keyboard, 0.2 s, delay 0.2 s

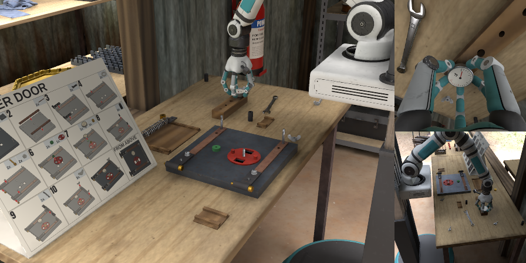R 143 655 1674, 0 100 0, -73 0 69, 48, tips 0 -32 147, 31 -10 147, 19 26 147, -19 26 147, -30 -10 147. Base. Camera 704, -1 44 90, 100 3 0

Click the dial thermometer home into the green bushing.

> r2 x15
